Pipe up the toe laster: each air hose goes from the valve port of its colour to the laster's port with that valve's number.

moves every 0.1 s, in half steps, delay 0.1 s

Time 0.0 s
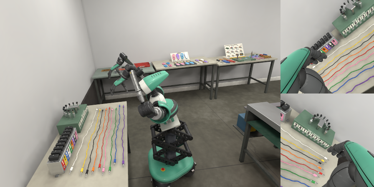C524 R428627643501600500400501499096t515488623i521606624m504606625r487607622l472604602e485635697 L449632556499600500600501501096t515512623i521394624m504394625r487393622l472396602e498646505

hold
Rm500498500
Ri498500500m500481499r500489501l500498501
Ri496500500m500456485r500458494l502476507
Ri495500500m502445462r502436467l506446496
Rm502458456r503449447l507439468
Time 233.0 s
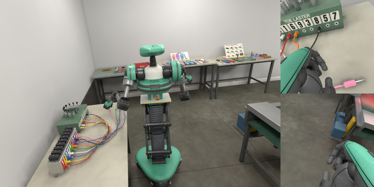C524 R626686713492594532599512491007t518531606i518563608m506543574r490540566l478539560e598690633 L393726670489594532595500531008t518469606i518437608m507456574r490460566l479461559e446672580

L509528509502508499500
L501512502
L500502500
L499500498500500500500
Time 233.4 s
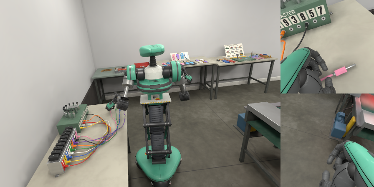C524 R626686713491594532599512491007t518531606i518563608m506543574r490540566l478539560e598690633 L395731672492594533597500525008t518469606i518437608m507456574r490460566l479461559e446673580

hold
L496506502
L493516508
L489526510500498500500
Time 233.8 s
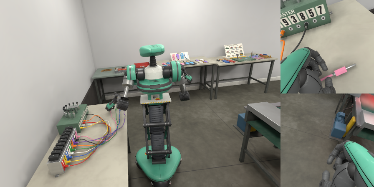C524 R626685713491594532599512491007t518531606i518563608m506543574r490540566l478539560e598690633 L394732673492594533597500525008t518469606i518437608m507456574r490460566l479461559e446673581

L489532510
L492530506
L496520502
L500510500
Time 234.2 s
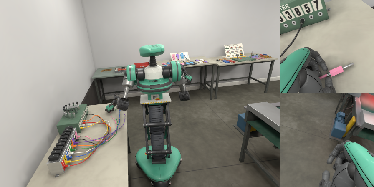C524 R626686713492594532599512491007t518531606i518563608m506543574r490540566l478539560e598690633 L392738674491594533597500526008t518469606i518437608m507456574r490460566l479461559e446676584

L502506499
Lt500498499i501503499
Lt500494498i501507497m500500497r500500497l500500498
Lt501490496i502511495
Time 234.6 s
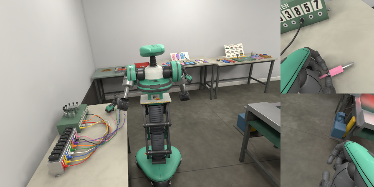C524 R626686713491594532599512491007t518531606i518563608m506543574r490540566l478539560e598690633 L392739674491594534597500526004t518467605i518440606m507456573r490460565l479461559e446676584

Lt501483492i503516491m500500497r500500497l501500497
Lt503477486i505520486m500500497r500500497
Lt502481489i504517490m500500497l501499498
Lt502485492i503514492m500500497r500500497l501500498
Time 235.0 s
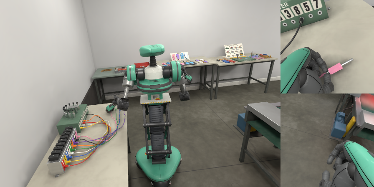C524 R626686713491594532599512491007t518531606i518563608m506543574r490540566l478539560e598690633 L392739674491594533597500526000t519461604i519444605m507456569r490460562l479460556e446676584

L500496500t501488494i502513494m500500497r500500497l500500498
L500488500t502485491i503516491m500500497l500500498
L498474501t502484490m500500497r500499497l500500498e491494495
L498460501t501488493i502514493m500500497l500499498e488490493
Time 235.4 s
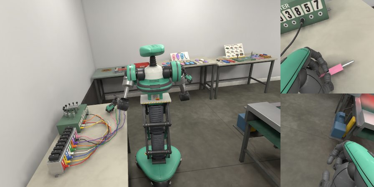C524 R626686713492594532599512491007t518531606i518563608m506543574r490540566l478539560e598690633 L392736674491594533597500526000t518461605i520444606m507456565r490460559l479460553e445675583

L498454501t501489494i502513494r500499498l500499498e490490494
L500454500m500499498r500499498e493490495
L500466500t501487493l500499499
L500484500
